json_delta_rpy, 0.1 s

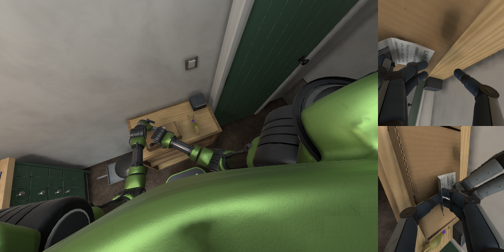R 444 58 129, 61 5 -79, 78 6 62, 0, tips 0 -5 143, 12 6 146, -12 5 147. L 539 79 128, 22 -51 -83, 90 43 -2, 50, tips 0 34 145, 12 -33 147, -12 -33 147. Base. Camera 89 -18 1027, 38 -13 -92, -33 -95 0

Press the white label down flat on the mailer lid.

{"right": {"thumb": {"thumb_x": 0.0, "thumb_y": -4.2, "thumb_z": 3.1}, "index": {"index_x": 0.0, "index_y": 4.9, "index_z": 2.9}, "middle": {"middle_x": 0.0, "middle_y": 4.8, "middle_z": 3.1}}, "left": {"position": {"x": -0.5, "y": 0.1, "z": -2.1}}}
